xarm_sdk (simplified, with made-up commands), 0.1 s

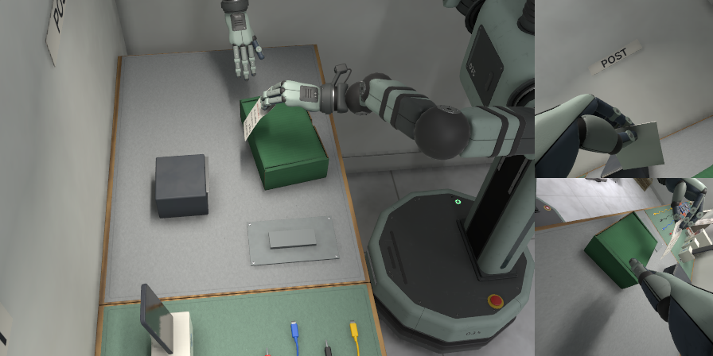R 632 -243 918, 0 -17 -99, -7 98 -17, 24, tips 47 87 63, 23 119 84, 3 128 86, -15 122 82. L 596 -8 987, 68 -37 -63, -72 -17 -68, 0, tips 13 -36 103, 18 -43 105, 3 -50 104, -10 -53 102. Base. Camera 717 939 1935, -8 -61 -79, -99 12 1
right.set_servo_cartesian([631.5, -242.5, 917.9, -170.4, -0.5, -175.7])
right.set_gripper_position(250)
right.move_thumb(46.8, 87.2, 62.5)
right.move_index(22.5, 118.6, 83.9)
right.move_middle(3.3, 128.5, 86.0)
right.move_ring(-14.6, 121.5, 81.6)
left.set_servo_cartesian([596.2, -7.8, 986.8, -133.0, -22.2, -98.8])
left.set_gripper_position(0)
left.move_thumb(12.7, -35.8, 103.4)
left.move_index(18.3, -43.2, 105.3)
left.move_middle(3.5, -49.8, 104.4)
left.move_ring(-10.4, -53.4, 101.7)
base.move(0.0, 0.0, 0.0)

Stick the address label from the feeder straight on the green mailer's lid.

right.set_servo_cartesian([631.7, -242.4, 917.8, -170.4, -0.6, -175.8])
right.set_gripper_position(251)
right.move_thumb(47.9, 87.1, 62.8)
right.move_index(22.2, 120.5, 81.4)
right.move_middle(3.4, 127.8, 86.4)
right.move_ring(-14.7, 121.5, 81.3)
left.set_servo_cartesian([572.7, -23.5, 978.5, -131.7, -22.7, -96.5])
left.set_gripper_position(5)
left.move_thumb(14.7, -43.8, 100.4)
left.move_index(17.4, -37.2, 103.0)
left.move_middle(3.5, -48.5, 103.7)
left.move_ring(-10.4, -53.8, 101.6)
base.move(0.0, 0.1, 0.0)
